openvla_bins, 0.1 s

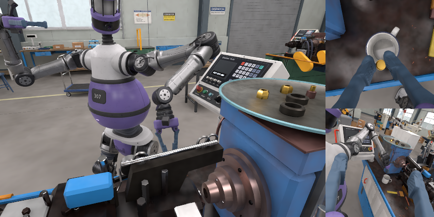R -571 -376 830, 98 13 -16, -20 36 -91, 100. L 28 160 701, 14 99 -7, -96 12 -25, 15. Camera 595, -1 -92 -40

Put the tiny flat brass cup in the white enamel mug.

128 128 128 128 128 128 255 128 132 130 128 128 128 33
